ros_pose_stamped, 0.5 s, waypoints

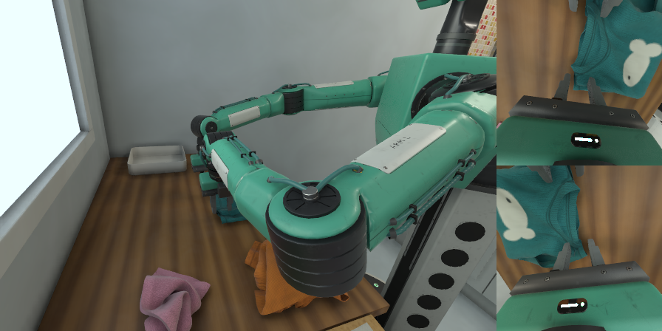R 632 152 819, -17 6 -98, 78 62 -9, 35. L 555 243 821, 3 -18 -98, -79 -61 8, 35. Base. Camera 326 786 1227, 26 -88 -41, -95 -31 8
right_pose: {position: {x: 0.6317, y: 0.1516, z: 0.8185}, orientation: {x: -0.433, y: -0.897, z: 0.008, w: 0.088}}
right_gripper: {position: 0.0348}
left_pose: {position: {x: 0.5553, y: 0.2431, z: 0.8213}, orientation: {x: 0.895, y: -0.438, z: 0.052, w: 0.072}}
left_gripper: {position: 0.0349}
base: {forward: 0.0000, left: 0.0000, turn_left: 0.000}

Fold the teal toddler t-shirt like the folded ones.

right_pose: {position: {x: 0.6644, y: 0.1783, z: 0.8215}, orientation: {x: -0.438, y: -0.896, z: -0.033, w: 0.069}}
left_pose: {position: {x: 0.5877, y: 0.2695, z: 0.8252}, orientation: {x: 0.896, y: -0.436, z: 0.073, w: 0.031}}
base: {forward: 0.0001, left: -0.0001, turn_left: 0.000}
